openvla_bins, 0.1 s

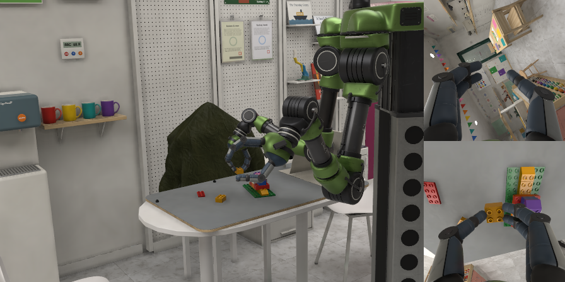R 123 122 2194, 7 98 20, 95 -12 28, 26, tips 0 -22 144, 12 22 146, -12 22 146. L 62 63 1217, -91 38 -19, 41 88 -22, 43, tips 0 30 145, 12 -29 146, -12 -29 146. Base. Camera 1422, -4 -98 -20

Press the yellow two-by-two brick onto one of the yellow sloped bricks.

140 129 139 128 131 129 22 128 128 128 128 128 128 128 128 128 128 128 128 128 128 128 87 128 128 128 128 128 128 128 128 128 128 128 128
